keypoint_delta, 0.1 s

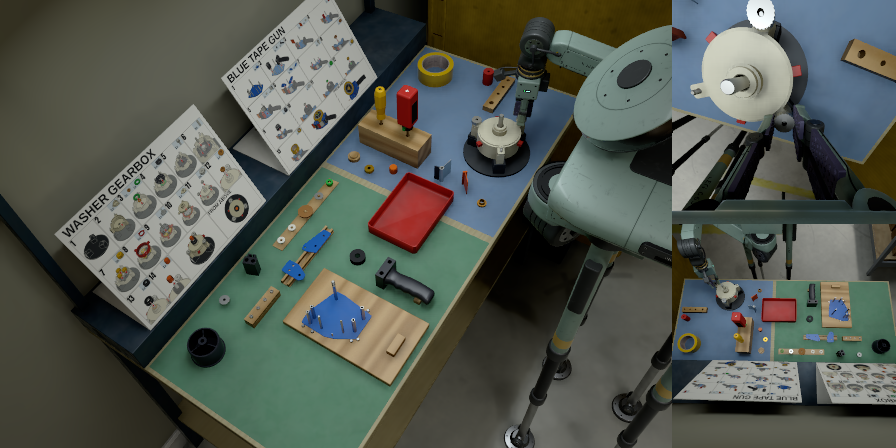R 362 1236 1229, -1 100 1, 27 0 96, 23. Base. Camera 1343, -8 80 59, 100 10 0

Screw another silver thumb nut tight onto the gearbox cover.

R501502501488500516513500480 B500500500
